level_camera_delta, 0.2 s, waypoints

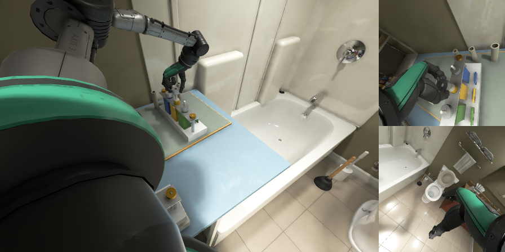R 583 41 -139, 0 100 0, 76 0 65, 96, tips 15 -12 123, 21 106 124, 4 106 125, -13 107 122, -28 104 102. L -70 346 606, 0 100 0, 96 0 -27, 29, tips 15 -23 124, 24 -67 126, 6 -68 125, -10 -43 56, -22 -41 51. Base. Head 50 42. Camera 554, -2 69 73, 100 2 0

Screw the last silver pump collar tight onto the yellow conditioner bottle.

R501501500500500500500 L500502501500500500485t502485497i499508498m500507498r500500500l500500500 B500500500 E500499
